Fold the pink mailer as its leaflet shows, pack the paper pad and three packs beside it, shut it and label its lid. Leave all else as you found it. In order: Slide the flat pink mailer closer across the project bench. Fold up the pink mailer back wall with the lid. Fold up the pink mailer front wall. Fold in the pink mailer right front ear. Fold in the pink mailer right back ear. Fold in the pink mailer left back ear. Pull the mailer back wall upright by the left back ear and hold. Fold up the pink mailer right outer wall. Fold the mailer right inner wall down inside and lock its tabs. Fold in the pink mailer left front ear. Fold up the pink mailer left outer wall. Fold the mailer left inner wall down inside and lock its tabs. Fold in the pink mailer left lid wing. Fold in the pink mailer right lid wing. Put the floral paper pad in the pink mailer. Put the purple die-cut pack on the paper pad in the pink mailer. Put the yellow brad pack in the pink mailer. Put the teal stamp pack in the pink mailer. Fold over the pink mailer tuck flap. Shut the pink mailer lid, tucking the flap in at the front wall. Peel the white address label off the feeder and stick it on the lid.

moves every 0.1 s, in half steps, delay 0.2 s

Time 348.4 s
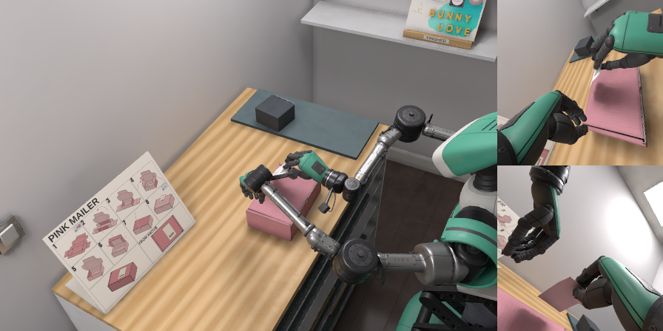C544 R508782541434549557455414522000t516541624i522552626m505552624r488547621l472550610e608769573 L485787516500600501519501402005t515463625i521444625m504443625r487443622l473441609e546764437

R503536504499496502500 L504500506
R507532499500498500500 L513508536
R509528496e501506503 L525518571
R511530496e500506500 L532522588
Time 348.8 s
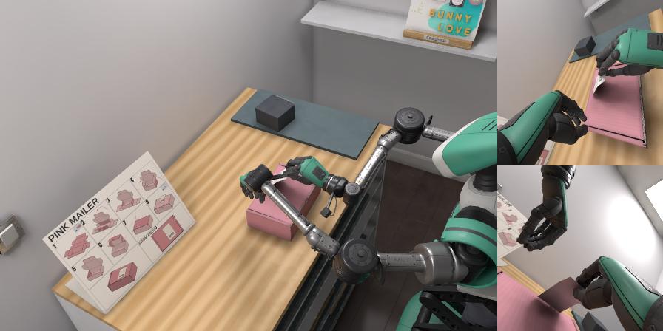C544 R508789542432549554455413521000t516541624i522552626m505552624r488547621l472550610e609773575 L486788519500600502519502402005t515463625i521444625m504443625r487443622l473441609e546764438

R511528496 L533522590
R509524496 L532520588
R507524495 L530522582
R506522496 L524522564
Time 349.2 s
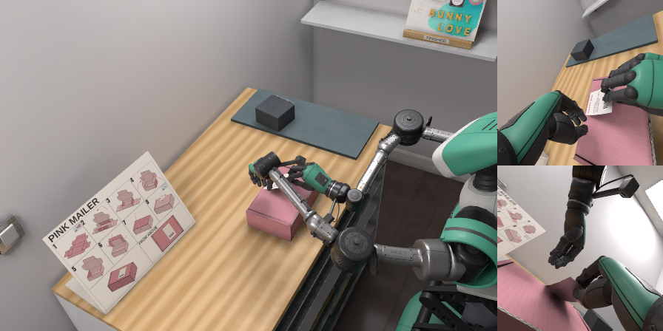C544 R510796541432549554455413521000t516541624i522552626m505552624r488547621l472550610e609775575 L493793538500600501519501402005t515463625i521444625m504443625r487443622l473441609e545765449

R506520496 L517526542e502502523
R505512498 L509528518
L504528504
L502530496
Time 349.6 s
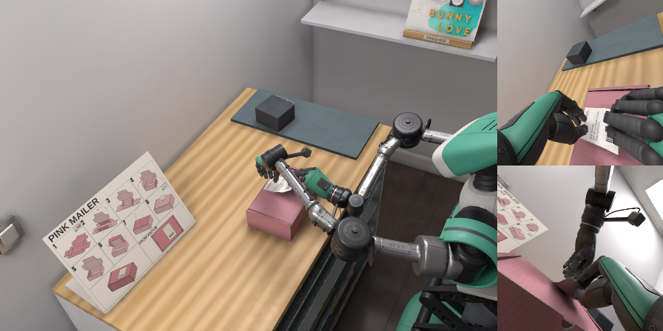C544 R511800540432549554455413521000t516541624i522552626m505552624r488547621l472550610e609777575 L497799548500600501519501402005t515463625i521444625m504443625r487443622l473441609e546767455

Rt501509497i499491496 L504530497
L501518498
hold
hold
